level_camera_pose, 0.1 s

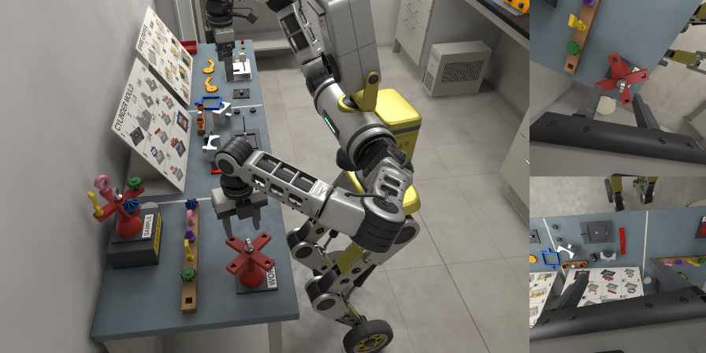R -133 553 1071, 0 100 0, 26 0 -97, 110. L -81 718 621, -1 100 1, 93 1 35, 54. Base. Camera 915, -3 67 74, 100 4 0
R467638518500600500526500403110 L480680405499600501593501535054 B500500500

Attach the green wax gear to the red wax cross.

L471683405499600501595501530054
